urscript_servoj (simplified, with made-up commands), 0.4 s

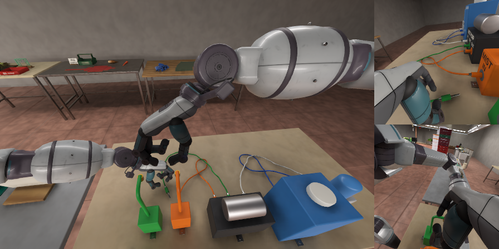R joints 112 47 -91 135 123 -52 2, 319 26 1255, -38 4 -93, 9 100 0, 10, tips 24 37 134, 26 80 135, 9 55 93. L joints 86 52 -114 112 104 -26 -15, 460 74 871, -35 -18 -92, -46 89 0, 13, tips 24 -34 133, 26 -82 135, 9 -54 93. Torso joints 559. Base. Camera 125 -9 1548, 75 -9 -65, -11 -99 0
right: servoj([1.9538, 0.8244, -1.5958, 2.3479, 2.1413, -0.9023, 0.0374])
right: rq_move(234)
right: set_thumb([0.024, 0.037, 0.134])
right: set_index([0.026, 0.080, 0.135])
right: set_middle([0.009, 0.055, 0.093])
left: servoj([1.5087, 0.9017, -1.9955, 1.9502, 1.8176, -0.4600, -0.2644])
left: rq_move(227)
left: set_thumb([0.024, -0.034, 0.133])
left: set_index([0.026, -0.082, 0.135])
left: set_middle([0.009, -0.054, 0.093])
set_torso([0.559])
set_base([0.000, 0.000, 0.0000])

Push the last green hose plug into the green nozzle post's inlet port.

right: servoj([1.9543, 0.8241, -1.5959, 2.3484, 2.1408, -0.9020, 0.0384])
right: set_thumb([0.024, 0.036, 0.134])
right: set_index([0.026, 0.081, 0.135])
left: servoj([1.5006, 0.8844, -2.0203, 1.9642, 1.7555, -0.4243, -0.2065])
left: set_thumb([0.023, -0.035, 0.133])
left: set_middle([0.008, -0.054, 0.092])
set_base([0.000, 0.000, -0.0001])
